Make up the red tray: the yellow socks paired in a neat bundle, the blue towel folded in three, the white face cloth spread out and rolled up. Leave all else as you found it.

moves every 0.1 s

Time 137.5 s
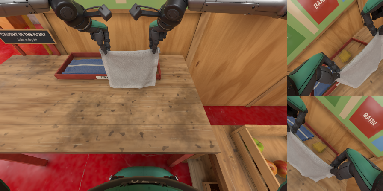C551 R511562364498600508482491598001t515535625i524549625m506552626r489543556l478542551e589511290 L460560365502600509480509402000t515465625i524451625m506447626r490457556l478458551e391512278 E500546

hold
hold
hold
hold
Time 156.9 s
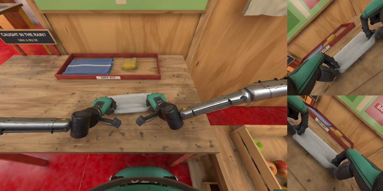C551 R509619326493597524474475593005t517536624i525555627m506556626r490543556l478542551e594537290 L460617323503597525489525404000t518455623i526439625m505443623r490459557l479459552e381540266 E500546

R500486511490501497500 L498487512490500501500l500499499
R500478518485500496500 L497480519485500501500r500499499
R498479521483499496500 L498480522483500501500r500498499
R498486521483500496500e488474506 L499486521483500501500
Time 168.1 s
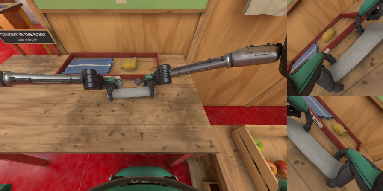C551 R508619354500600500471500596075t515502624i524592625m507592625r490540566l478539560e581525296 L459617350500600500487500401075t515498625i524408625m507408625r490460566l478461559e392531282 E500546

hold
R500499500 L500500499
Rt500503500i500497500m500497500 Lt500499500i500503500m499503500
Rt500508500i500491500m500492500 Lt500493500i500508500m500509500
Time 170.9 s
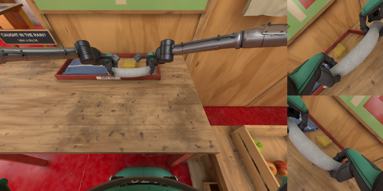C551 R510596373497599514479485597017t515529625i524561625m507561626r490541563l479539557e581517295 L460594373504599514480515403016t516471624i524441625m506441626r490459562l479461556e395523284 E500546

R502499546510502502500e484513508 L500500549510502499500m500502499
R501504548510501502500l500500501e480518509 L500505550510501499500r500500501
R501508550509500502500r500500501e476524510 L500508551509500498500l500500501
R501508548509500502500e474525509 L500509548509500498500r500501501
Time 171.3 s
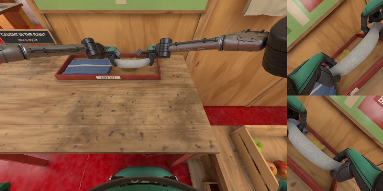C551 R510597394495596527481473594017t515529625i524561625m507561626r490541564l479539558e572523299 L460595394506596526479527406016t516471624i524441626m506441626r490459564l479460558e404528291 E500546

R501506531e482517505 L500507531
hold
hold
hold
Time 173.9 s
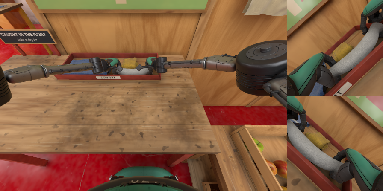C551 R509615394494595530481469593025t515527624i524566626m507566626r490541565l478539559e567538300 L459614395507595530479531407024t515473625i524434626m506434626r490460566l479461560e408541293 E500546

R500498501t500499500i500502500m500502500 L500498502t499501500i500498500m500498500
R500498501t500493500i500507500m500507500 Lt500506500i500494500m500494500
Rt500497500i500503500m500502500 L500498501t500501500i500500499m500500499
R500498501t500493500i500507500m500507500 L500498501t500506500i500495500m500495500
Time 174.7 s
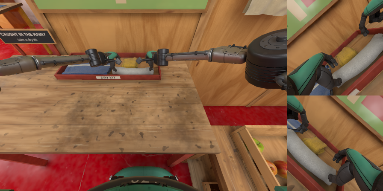C551 R509604394494595529481470594046t515517624i524577625m506577626r490541565l478539559e569532300 L458602395507595529479530407041t515481625i524425625m507425625r490460566l479461560e406536292 E500546

R508463470493500499500t500498500i500501500m500502500e524461493 L493463471493500501500t500501500i500499500m500499500e479465486
R511471460491500498500t500496500i500503500m500503500e528463489 L491471460490500502500t500506500i500494500m500494500e476470481
R513476454489500498500t500498500e529467486 L490476454489500502500t500501500i500499500m500499500e475473477
R513478451488499497500t500498500i500502500m500502500e528470483 L490477451488500502500t500504500i500496500m500496500e475478475
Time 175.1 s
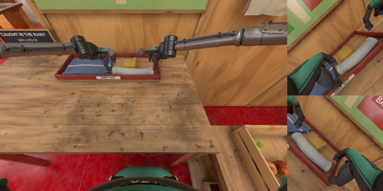C551 R514592377496598517481482597053t515513624i524580625m506581626r490541565l478539559e580518296 L454591378504598517479518404049t515485625i524421626m507421625r490460566l479461560e396523285 E500546

R514478451488499497500i500502500e526473482 L490477451488500502500i500499500m500499500e476482474
R514479451487500497500t500499500e525475480 L490478451487500503500t500503500i500498500m500498500
R513480454488500498500e522480481 L490480454488500503500
R508487470492500498500 L494486471492500502500
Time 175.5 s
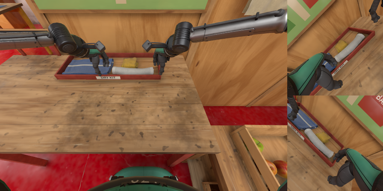C551 R519584358499600502480498598055t515512624i524582625m507582626r490541565l478539559e590507288 L450582359500600502478502402054t515488625i524419626m507419625r490460566l479461560e387517275 E500546

R504496488496500499500 L498495488
R501501499
hold
L500500501
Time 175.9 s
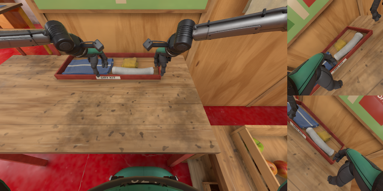C551 R520583357500600500480500598055t515512624i524582625m507582626r490541565l478539559e592506286 L450582357500600500478500402054t515488625i524419625m507419625r490460566l479461560e386516273 E500546

hold
hold
R500499499
hold
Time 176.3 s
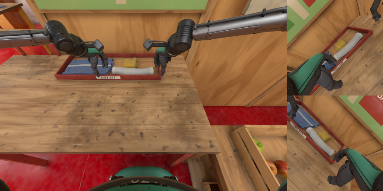C551 R520583356500600500480500598055t515512624i524582625m507582626r490541565l478539559e592506287 L450582358500600500478500402054t515488625i524419625m507419625r490460566l479461560e386516273 E500546

hold
hold
hold
hold
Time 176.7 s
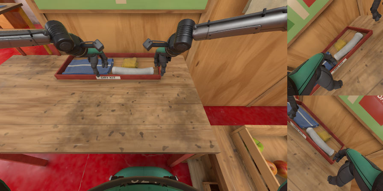C551 R520583356500600500480500598055t515512624i524582625m507582626r490541565l478539559e592506286 L450582358500600500478500402054t515488625i524419625m507419625r490460566l479461560e386516273 E500546

hold
hold
hold
hold
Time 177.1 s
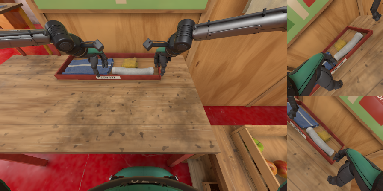C551 R520583356500600500480500598055t515512624i524582625m507582626r490541565l478539559e592506286 L450582357500600500478500402054t515488625i524419625m507419625r490460566l479461560e386516273 E500546

done
